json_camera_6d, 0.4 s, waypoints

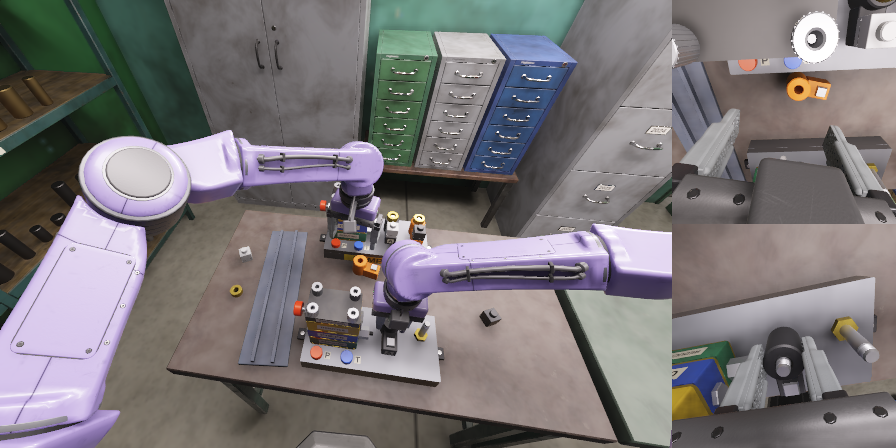R 117 209 593, 0 67 75, 99 12 -10, 38. L 41 30 667, 0 67 74, 93 27 -24, 90. Base. Camera 670, 0 -67 -74
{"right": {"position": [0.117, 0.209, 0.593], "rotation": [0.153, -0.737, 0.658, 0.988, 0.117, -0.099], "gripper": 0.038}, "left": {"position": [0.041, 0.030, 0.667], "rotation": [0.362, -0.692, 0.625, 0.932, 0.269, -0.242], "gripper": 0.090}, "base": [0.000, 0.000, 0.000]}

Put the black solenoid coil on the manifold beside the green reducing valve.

{"right": {"position": [0.117, 0.209, 0.594], "rotation": [0.153, -0.732, 0.664, 0.988, 0.116, -0.100], "gripper": 0.053}, "left": {"position": [0.041, 0.030, 0.667], "rotation": [0.362, -0.692, 0.625, 0.932, 0.270, -0.241], "gripper": 0.090}, "base": [0.000, 0.000, 0.000]}
